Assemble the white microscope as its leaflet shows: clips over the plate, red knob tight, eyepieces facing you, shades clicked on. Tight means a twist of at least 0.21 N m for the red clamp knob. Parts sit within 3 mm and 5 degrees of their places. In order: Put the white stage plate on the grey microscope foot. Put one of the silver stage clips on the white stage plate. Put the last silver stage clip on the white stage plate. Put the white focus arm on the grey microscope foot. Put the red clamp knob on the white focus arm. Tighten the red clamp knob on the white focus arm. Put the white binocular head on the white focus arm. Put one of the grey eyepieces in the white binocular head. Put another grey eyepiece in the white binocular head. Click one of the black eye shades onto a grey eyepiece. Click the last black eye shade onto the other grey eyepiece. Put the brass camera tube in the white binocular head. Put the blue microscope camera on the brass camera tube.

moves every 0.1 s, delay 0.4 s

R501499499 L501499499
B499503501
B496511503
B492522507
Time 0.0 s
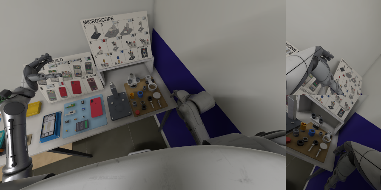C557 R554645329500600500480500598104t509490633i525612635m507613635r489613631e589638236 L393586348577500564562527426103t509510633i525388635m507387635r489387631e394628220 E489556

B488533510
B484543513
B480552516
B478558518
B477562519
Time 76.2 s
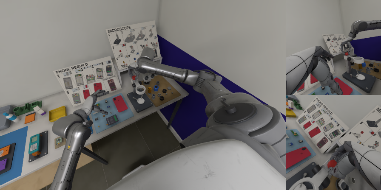C550 R486631402501600499424502565022t516533633i525570635m507572635r489544564e582590344 L448627340548573549510550414103t509510633i525388635m507387635r489387631e421640214 E471550

R500498499501534498500i499501500
R500498499500519498500t500500499i499501500m500501500
Rt500498500i500503500m500502500
R501499498t499496499i500504499m500504499
Rm500503500
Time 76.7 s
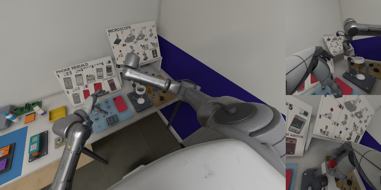C550 R486631403499600499517501598026t515531634i526572635m507574635r489544564e562604341 L449627340548573549510550414103t509510633i525388635m507387635r489387631e421640214 E471550

Rt499497500i500502500m500501500r500500502
Rt500498501m500499500r500500504
R500499499500488500500t500498501i500500501r500500505
R500499499500466500500r500500505
R502499499501449500500e551483503
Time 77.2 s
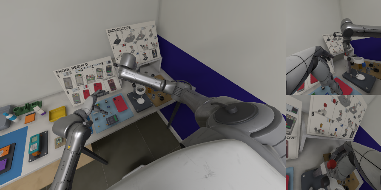C550 R485631403500600499528501596034t515527633i525576634m507578635r489544564e556605341 L448627340548573549510550414103t509510633i525388635m507387635r489387631e421640214 E471550

R503498498501443501500
R502498498500442501500
R501499498499441501500
R500498499499441501500
R501498500499442502500
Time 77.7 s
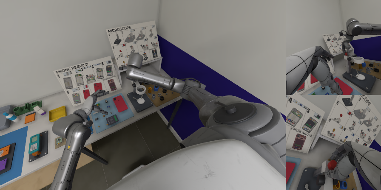C550 R485631403501600500488500599036t514525634i525577635m507577635r489543570e568601342 L449627340548573549510550414103t509510633i525388635m507387635r489387631e421640214 E471550

R501497500499443502500
R501497500500442502500
R500496499500442502500t500503500i500497500m500497500
R499496499499442501500t501504500i500496500m500496500
R498497499499442500500i500496500m500496500
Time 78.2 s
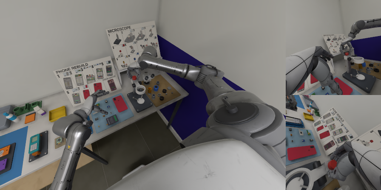C550 R486632403502600500408502540036t514525634i525576635m507577635r489544571e582585347 L448627340548573549510550414103t509510633i525388635m507387635r489387631e421640214 E471550

R498497498499441500500t501503500i500501500m500501500
R499497497499459499500t500503500i500501500m500501500
R500496497499493499500t500503500
R502498497500525499500i500497500m500498500
R503499497500545499500t501513496i499493498m500493498r500500498
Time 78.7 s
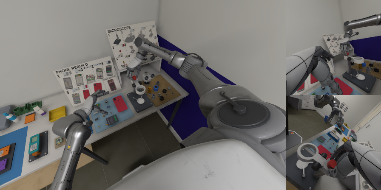C550 R486632403499600502425500434029t515528634i525573635m507574635r489544571e563576355 L448627340547573549510550414103t509510633i525388635m507387635r489387631e421640214 E471550

R502499497500554500500t502523492i499488497m499488496r500500497
R500499497500558501500t503528490i498486496m499486495r500500497e555510485
R499499497500558501500t502526491r500500497
R498499497501557501500t502526491i498486496m500485495r500500497
R498498497501556502500t502527490r500500497
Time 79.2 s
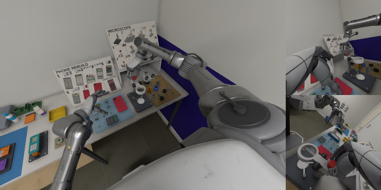C550 R486631403501600501413501450024t515532633i525572635m507573635r489544570e562576355 L449627340548573549510550414103t509510633i525388635m507387635r489387631e421640214 E471550

R498498498501557502500t502527490r500501497
R498499498501557501500t502527490r500501497e487538487
R497499498501558500500t502526490r500501497
R497499499501559500500t501515495i499493498m499492497r500500499
R498498499501559500500t500501500i500499500m500499500r500499502
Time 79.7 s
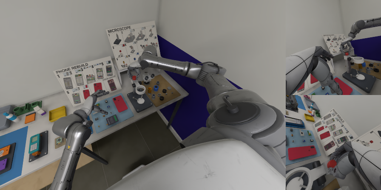C550 R486631403501600500412501547022t516533633i526570635m507572635r489544565e583581348 L448627340548573549510550414103t509510633i525388635m507387635r489387631e421640214 E471550

R498498499501553499500t500499500i500501500m500501500e449518500
R499498499501542498500i500501500
R499499499501518498500i500501500m500501500
R500499498501482499500t500500499i500502500m500501500
R501499498500455499500t500497500i500504500m500504500
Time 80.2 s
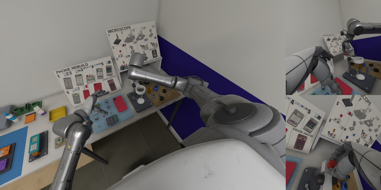C550 R485632403499600499495501600025t515531634i526571635m507572635r489544563e570599343 L448627340547573549510550414103t509510633i525388635m507387635r489387631e421640214 E471550

R503498498500444500500i500503500e551476503
R503499498500442500500m500502500
R502498498500441501500t500498500r500500502
R500498499499442501500t500498500i500501500r500500504
R500497500499444502500i500502500r500500505
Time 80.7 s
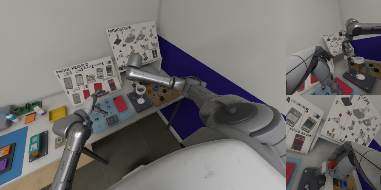C550 R485632403502600500480500598031t515528634i526574635m507576635r489544564e568599343 L449627340548573549510551414103t509510633i525388635m507387635r489387631e421640214 E471550

R501498500499444502500r500500504
R502498499499445501500r500500503
R501496499499445501500t500501500i500499500m500498500
R499496499499443501500t501504500i500496500m500495500
R498497499499442501500
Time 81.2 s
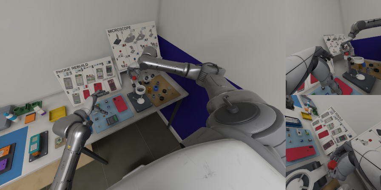C550 R486632403502600501406502534035t514525634i526576635m507577635r489544569e583582348 L448627340548573549510550414103t509510633i525388635m507387635r489387631e421640214 E471550

R498497498499441500500i500496500m500498500
R499497497499451499500t500503501i500501501m500501500
R499497496499483499500i500501500
R501498497499516499500t501503500
R502499497500540499500t501508498i499494499m500495499
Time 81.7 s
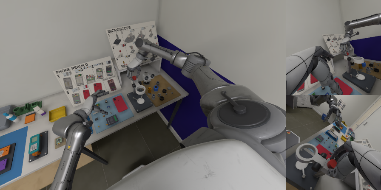C550 R486632403499600502421500439029t515529634i526574635m507573635r489544571e565574355 L448627340547573549510550414103t509510633i525388635m507387635r489387631e421640214 E471550

R502499497500552500500t502520494i498489498m500489497r500500497e558510489
R500499497500558501500t503529489i498484496m499485494
R500499497500558501500t503528489r500500497
R499499496500556501500t503528489i498484495m499485494r500500497e537517482
R498498497501556502500t502527490m500486495r500500497e522529481
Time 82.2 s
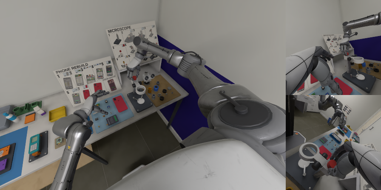C550 R486632403501600501417501445025t515531634i526572635m507572635r489544571e560574356 L449627340548573549510550414103t509510633i525388635m507387635r489387631e421640213 E471550

R497498497501557502500t502526490m500487495r500500497
R497498497501558501500t502525491i498486496m500488496r500501497
R497499498501558500500t502523492i498487496m500489496r500501497
R497498499502558500500t501516495i499491497m500492497
R497498499501558500500t500505499i500497499m500498499r500499501
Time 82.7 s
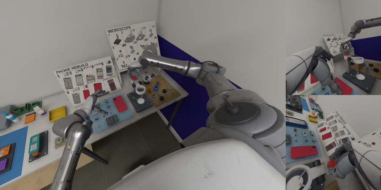C550 R486632403501600500409501542022t516533634i526571635m506570635r489544566e583581348 L448627340548573549510550414103t509510633i525388635m507387635r489387631e421640214 E471550

R498498499501556499500t500501500i500501500m500501500r500499502
R498498499501546499500t500500499
R498498499501533498500t500500499i500501500m500501500
R499499499500518498500i500502500m500501500
Rt500499500i500504500m500503500
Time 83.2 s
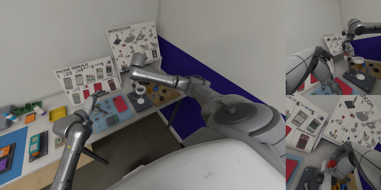C550 R485632403499600499488501599024t515531634i526571635m506571635r489544563e572598343 L448627340547573549510550414103t509510633i525388635m507387635r489387631e421640214 E471550

Rt499495500i500505500m500505500r500500503
Rt499495500i500503500r500500505
R500499498500495500500m500502500r500500505
R500499498500475500500t500499500e527492503
R501499498500454500500r500500502
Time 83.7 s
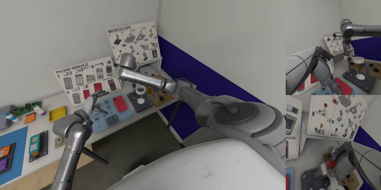C550 R485632403500600500528500596030t515528634i526575635m506574635r489544565e557603343 L449627340548573549510550414103t509510633i525388635m507387635r489387631e421640214 E471550

R503499498500444500500
R503498498500442501500
R502498498500441502500e541468505
R501498499500442502500
R501497499500443502500
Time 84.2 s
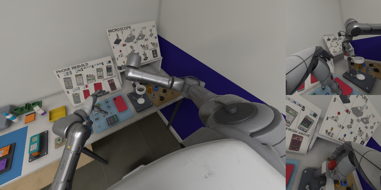C550 R485632403502600500486500599037t514524634i526577635m506577635r489543570e567599344 L449627340548573549510550414103t509510633i525388635m507387635r489387631e421640214 E471550

R501497499499445502500
R501497500499445501500
R500497500499445501500m500499500
R499497499499444501500t501504500i500496500m500495500
R499496498499442501500t501507500
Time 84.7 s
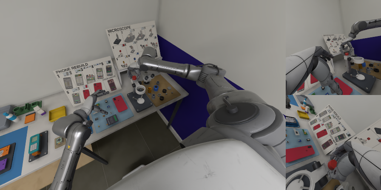C550 R486632403502600502408501539037t514524634i526577635m506577635r489543571e584583347 L448627340548573549510551414103t509510633i525388635m507387635r489387631e420640214 E471550

R499497498499441501500t501504500i500496500m500495500
R498497498499445500500t500503501i500496501m500501500
R499497497499473499500t500502500i500501500
R500497497499506498500t500503501i500501500
R502498497499534499500t500505499i499496499m500496499
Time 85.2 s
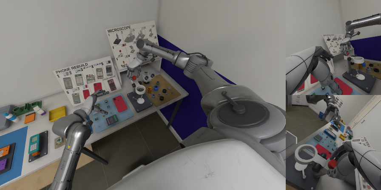C550 R486632403499600502417500444029t515529634i526574635m506574636r489543571e568574355 L448627340547573549510550414103t509510633i525388635m507387635r489387631e421640214 E471550

R502498497500550500500t501517495i499489498m500490497r500500498
R502499497500557500500t503528490i498484496m500485495r500500497e561508486
R500499497501559501500t503528489i498485495m500486495r500500497
R499499497501557501500t502526490i497484495r500500497e542511483
R499499496501556502500t502524491r500500497e526526481
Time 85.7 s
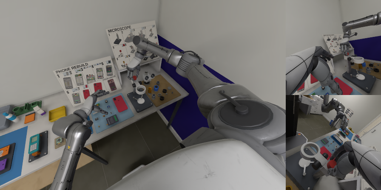C550 R486631403500600501420500440026t515530635i526572635m506573635r489543571e559573356 L449627340548573549510550414103t509510633i525388635m507387635r489387631e421640214 E471550

R498499497501556502500t502523492i498485496m499488496r500500497e511534482
R498498497501557501500t502522493i498486496r500501497
R498498498501558501500t502521493m500489496r500501497
R498499499501559500500t501517495i498489497m500491497
R498498499501559500500t500508498i499495499m500496499r500499500
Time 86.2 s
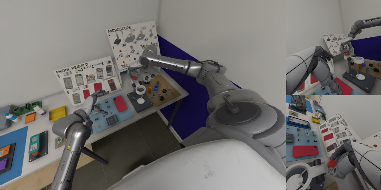C550 R486632403501600501407501536023t516532634i526571635m507571635r489544566e583580349 L448627340548573549510550414103t509510633i525388635m507387635r489387631e421640214 E471550

R499498499501558499500t500501500i500501500m499500500r500499502
R499498499501549499500t500500499m500501500
R499498499501536498500i500501500m500501500
R500499499500504499500t500500499i500501500m500501500
R500499499500469499500t500499500i500503500m500503500e529488503
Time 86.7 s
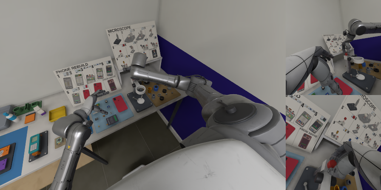C550 R486632403500600500483500598024t515531634i526571636m507571635r489544563e574597343 L448627340547573549510550414103t509510633i525388635m507387635r489387631e421640214 E471550

R502499498501448499500t499495501i500506500m500506500r500500501
R503499498500442500500t499495501i500504500m500505500r500500504
R502498498500442501500t499496500m500502500r500500505
R501498499500442501500t500499500r500500505
R500498499500442501500
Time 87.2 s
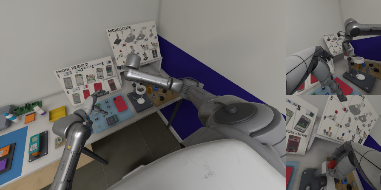C550 R485632403501600501492500600030t515528634i526574636m506574636r489544565e566601343 L449627340548573549510550414103t509510633i525388635m507387635r489387631e421640214 E471550

R501498500499444501500
R502497500499445501500
R501497500499445501500t500501500i499498500
R499497498499444501500t501504500i499495500
R499497496498443501500t501506500i500494500m502498499
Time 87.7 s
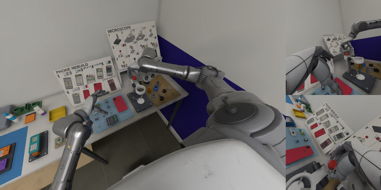C550 R485632403502600502415501553037t514524634i526578636m506578636r489543571e583585346 L448627340548573549510550414103t509510633i525388635m507387635r489387631e420640214 E471550

R499497494498441500500i500498500m503498499
R501497492499441499500t501504500i500498499
R501496496499463499500t500505498i499493498m500497499
R500497497499496499500t501509498i499492499m500495499r500500498
R500499498500527498500t501510497i500493499m500495499r500500497
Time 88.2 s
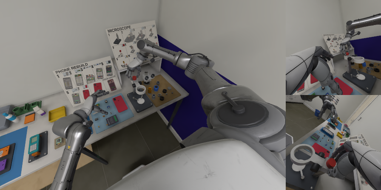C551 R486632403499600501414499450032t515529634i526575636m506579636r489543571e570575353 L448628339547573549510550414103t509510633i525388635m507387635r489387631e421640213 E471550

R501499498500546499500t501512497m500496499r500500497
R501499498500556500500t501513497i499494498m500497499r500500497e559510487
R500499498500559500500t501513497i498492498m500497499r500501498
R499499497500558500500t501513497i498490498m500496499r500501498
R498500497501557501500t501514496i498489497m500495498r500501498e532521481
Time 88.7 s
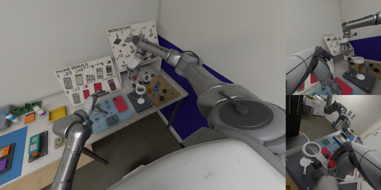C550 R487632403499600501430500429026t515530634i525570635m507574634r489544569e558573356 L449627340548573549510550414103t509510633i525388635m507387635r489387631e421640213 E471550

R498499498501556502500t501515496i498488497m500494499
R498499498501557502500t501516495e501539483
R498499498502558501500t501518495i498488497r500500499
R498499499502560500500t501519494i498487496m499494498
R499499500501560500500t501509498i499493499m500497499
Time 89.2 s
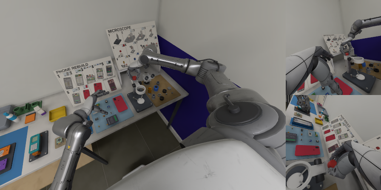C550 R486632403501600500405501530024t516532634i526571635m507573634r489545565e582579350 L448627340548573549510550414103t509510633i525388635m507387635r489387631e421640214 E471550

R499499500501559500500t500499500i500499500m501500500r500500501
R499499500501553499500i500501500m500501500
R500499499501542498500m500501500e454510501
R500498499501527499500t500500499i500501500m500502500
R500498499501513499500i500502500m500502500
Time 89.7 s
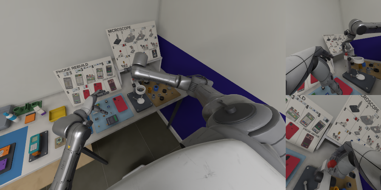C550 R486632403500600500476500597024t515532634i526571636m507573635r489545564e575597343 L448627340548573549510550414103t509510633i525388635m507387635r489387631e421640214 E471550

Rt499497500i499505500m500504500
Rt499497500i500504500
Rm500501500
R500499499500488500500t500498500m500499500r500499502
R500499499500466500500t500498500r500499504
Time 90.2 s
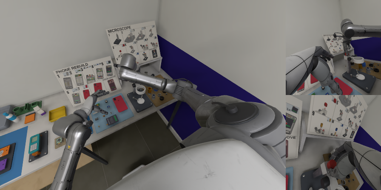C550 R486632403500600500528500596029t515529634i526573636m507575635r489545565e558603342 L449627340548573549510550414103t509510633i525388635m507387635r489387631e421640214 E471550

R501499498501449500500r500499505e551483502
R502498498501442501500
R502498498500441501500r500500502
R501498499499442502500m500501501r500500501
R500498499499442502500
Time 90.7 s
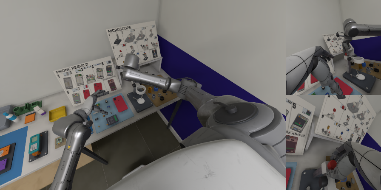C550 R486632403502600500498500600035t514525634i526577636m507576635r489544568e563601343 L449627340548573549510550414103t509510633i525388635m507387635r489387631e421640214 E471550

R501497499499444502500
R502498499499445502500
R501497500499445502500i499499499
R500496499499444501500t500502500i499495499
R499496497499443501500t501504501i500494500m501498499
